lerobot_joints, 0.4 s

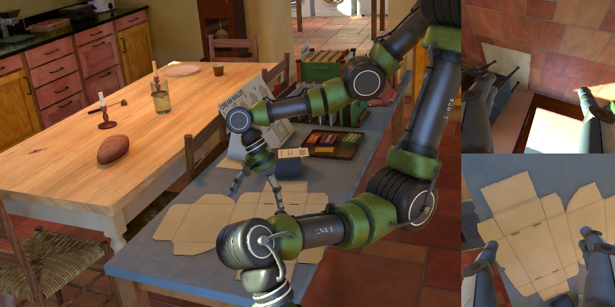R joints -24 41 42 18 -109 27, 603 49 176, 15 6 -99, 99 -5 15, 126, tips 0 -75 146, 12 74 147, -12 74 147. L joints 58 19 87 -32 -110 -58, 324 697 235, 19 25 -95, -98 -5 -21, 126, tips 0 75 145, 12 -74 147, -12 -74 147. Torso joints 777. Base. Camera 49 1240 915, 42 -81 -41, -90 -42 -11
{"right_j1.pos": -24.2, "right_j2.pos": 40.9, "right_j3.pos": 41.6, "right_j4.pos": 17.6, "right_j5.pos": -108.7, "right_j6.pos": 27.2, "right_grip.pos": 100, "right_thumb_x.pos": 0.0, "right_thumb_y.pos": -74.9, "right_thumb_z.pos": 145.6, "right_index_x.pos": 11.5, "right_index_y.pos": 73.6, "right_index_z.pos": 146.7, "right_middle_x.pos": -11.5, "right_middle_y.pos": 73.6, "right_middle_z.pos": 146.7, "left_j1.pos": 57.6, "left_j2.pos": 19.1, "left_j3.pos": 86.7, "left_j4.pos": -31.5, "left_j5.pos": -110.5, "left_j6.pos": -58.2, "left_grip.pos": 100, "left_thumb_x.pos": 0.0, "left_thumb_y.pos": 75.2, "left_thumb_z.pos": 145.4, "left_index_x.pos": 11.5, "left_index_y.pos": -74.1, "left_index_z.pos": 146.5, "left_middle_x.pos": -11.5, "left_middle_y.pos": -74.1, "left_middle_z.pos": 146.5, "t1.pos": 777.2, "forward.pos": 0.0, "left.pos": 0.0, "turn_left.pos": 0.0}

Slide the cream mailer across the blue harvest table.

{"right_j1.pos": -19.5, "right_j2.pos": 35.5, "right_j3.pos": 52.8, "right_j4.pos": 24.0, "right_j5.pos": -109.1, "right_j6.pos": 36.0, "right_grip.pos": 100, "right_thumb_x.pos": 0.0, "right_thumb_y.pos": -74.8, "right_thumb_z.pos": 145.6, "right_index_x.pos": 11.5, "right_index_y.pos": 73.6, "right_index_z.pos": 146.8, "right_middle_x.pos": -11.5, "right_middle_y.pos": 73.6, "right_middle_z.pos": 146.8, "left_j1.pos": 48.3, "left_j2.pos": 0.5, "left_j3.pos": 112.1, "left_j4.pos": -14.6, "left_j5.pos": -112.3, "left_j6.pos": -27.7, "left_grip.pos": 100, "left_thumb_x.pos": 0.0, "left_thumb_y.pos": 75.2, "left_thumb_z.pos": 145.4, "left_index_x.pos": 11.5, "left_index_y.pos": -74.1, "left_index_z.pos": 146.5, "left_middle_x.pos": -11.5, "left_middle_y.pos": -74.1, "left_middle_z.pos": 146.5, "t1.pos": 777.2, "forward.pos": 0.1, "left.pos": -0.2, "turn_left.pos": 0.0}
